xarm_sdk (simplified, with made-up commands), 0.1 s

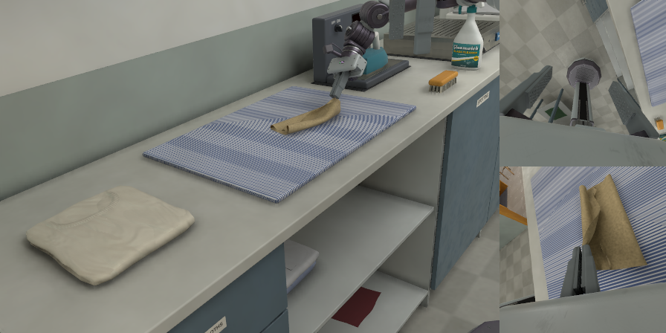R 490 -461 955, 49 57 -66, 57 -78 -26, 2. L 503 150 1250, 0 0 -100, 0 -100 0, 104. Camera 791 920 1423, -2 -90 -43, -99 7 -8
right.set_servo_cartesian([489.8, -461.3, 955.0, -158.2, -45.0, 20.2])
right.set_gripper_position(17)
left.set_servo_cartesian([503.0, 149.6, 1250.4, -179.9, 0.0, 0.0])
left.set_gripper_position(850)

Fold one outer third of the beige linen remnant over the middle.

right.set_servo_cartesian([482.0, -445.2, 946.5, -166.8, -43.7, 26.7])
right.set_gripper_position(42)
left.set_servo_cartesian([503.2, 149.6, 1250.3, -180.0, 0.0, 0.0])
